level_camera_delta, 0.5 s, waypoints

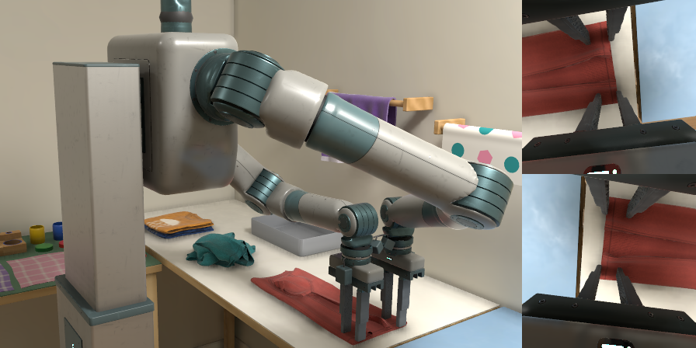R 320 611 1292, 0 100 0, -55 0 84, 36. L 211 609 1219, 0 100 0, 55 0 -83, 36. Base. Camera 631, 0 20 98, 100 -1 0

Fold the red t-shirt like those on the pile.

R500502500500499501500 L500504500500500501500 B500500500
